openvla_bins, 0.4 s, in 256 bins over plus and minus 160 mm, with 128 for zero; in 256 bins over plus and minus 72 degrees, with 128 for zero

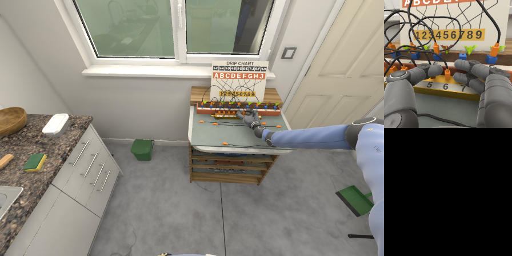R 385 -125 1222, -13 -57 81, 99 -2 15, 23, tips 0 -23 159, 15 22 160, -15 23 160. Base. Camera 1713, 0 -68 -73

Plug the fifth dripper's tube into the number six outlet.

130 130 111 127 135 137 38 128 128 128 128 128 128 128 127 129 128 128 128
